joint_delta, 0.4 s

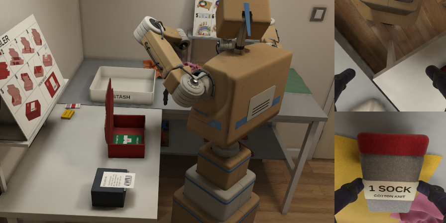R joints 112 59 -117 108 -75 -9 82, 411 -435 866, 22 -14 -97, 57 82 0, 69, tips 0 -43 144, 0 43 144. L joints 122 -3 -108 104 -63 24 120, 320 41 926, 0 0 -100, -22 98 0, 101, tips 0 59 146, 0 -59 147. Torso joints 446. Base. Camera -615 1065 1680, 59 -62 -52, -70 -71 6

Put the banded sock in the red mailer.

R546479479539486530549486t500515497i500478496 L503502502502499502501499t500500500i500500500 T498
